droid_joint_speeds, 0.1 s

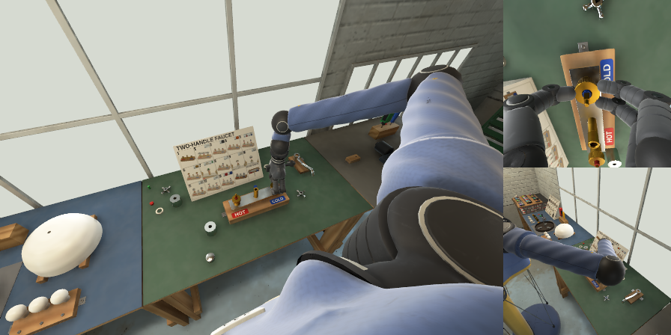R joints 91 73 -116 117 -67 -11 -24, 557 -490 96, 0 1 -100, -92 39 0, 31, tips 0 -29 158, 15 25 160, -15 24 160. Torso joints 879. Base. Camera 123 -56 847, 58 -40 -71, -57 -82 0

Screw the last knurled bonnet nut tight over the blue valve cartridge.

[-0.11, 0.02, 0.14, 0.00, -0.05, -0.02, 1.76, 0.89, 0.000, 0.000, 0.000, 0.000, 0.000, 0.000, 0.000, 0.000, 0.000, -0.005, 0.000, 0.000, 0.00]
